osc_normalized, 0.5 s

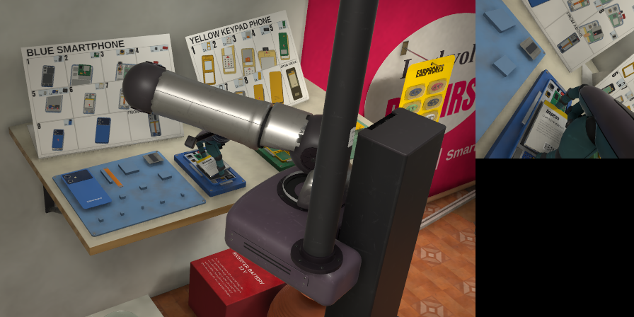R 517 -218 38, -5 -22 -97, 96 -27 1, 51, tips 15 2 124, 15 89 123, 7 45 63, -10 43 56, -22 42 51. Base. Camera -525 971 1042, 53 -66 -53, -75 -66 7

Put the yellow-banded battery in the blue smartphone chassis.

[0.004, 0.001, -0.022, -0.010, 0.001, 0.000, 0.25, 0.001, -0.047, 0.002, -0.002, 0.037, 0.003, 0.000, 0.000, 0.000, 0.000, 0.000, 0.000, 0.000, 0.000, 0.000, 0.000, 0.000, 0.000]
